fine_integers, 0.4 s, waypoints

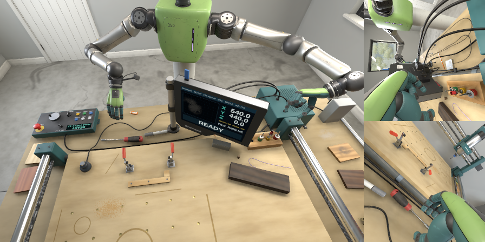R 498 -257 142, 9 -12 -99, 96 28 5, 46, tips 15 16 124, 21 77 125, 4 77 125, -12 78 122, -27 80 110. L 481 549 275, 57 -36 -74, 54 84 -1, 25, tips 15 -19 124, 15 -74 125, 6 -43 74, -10 -40 66, -22 -39 60. Camera 1066 165 884, -60 -10 -79, -16 99 -1
49849,-25678,14167,18040,23931,-674,4606,1477,1597,12395,2108,7688,12530,366,7718,12477,-1249,7768,12194,-2726,8010,10954,48113,54857,27472,6711,23242,-2686,2493,1481,-1892,12387,1524,-7430,12539,601,-4340,7420,-992,-4007,6585,-2160,-3924,5950

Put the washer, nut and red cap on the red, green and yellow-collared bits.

done
